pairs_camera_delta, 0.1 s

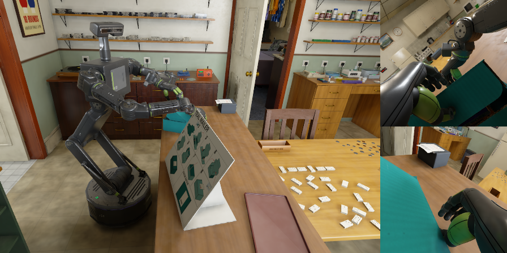R 43 -34 1460, -5 66 75, 87 -34 36, 22, tips 15 28 125, 21 65 125, 4 65 125, -13 65 122, -28 67 109. L -93 -154 1443, 38 89 23, -82 21 53, 45, tips 15 -17 124, 21 -78 125, 4 -77 125, -13 -78 122, -27 -81 109. Base. Camera 1538, 3 -90 -44

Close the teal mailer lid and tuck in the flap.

R: position x=-1 y=+2 z=+2 rotation rx=+0.1 ry=+0.4 rz=-0.1 grip=-1 thumb thumb_x=+2 thumb_y=+0 thumb_z=+0 index index_x=+0 index_y=+0 index_z=+0 middle middle_x=+0 middle_y=+0 middle_z=+0 ring ring_x=+0 ring_y=+0 ring_z=+0 little little_x=+0 little_y=+0 little_z=+0 | L: position x=+11 y=+16 z=+4 rotation rx=+2.5 ry=-2.3 rz=+4.8 grip=-1 thumb thumb_x=+1 thumb_y=-1 thumb_z=+1 index index_x=+0 index_y=+0 index_z=+0 middle middle_x=+0 middle_y=-1 middle_z=+0 ring ring_x=+0 ring_y=+0 ring_z=+0 little little_x=+0 little_y=+0 little_z=+0 | base forward=+0 left=+0 turn_left=+0.0
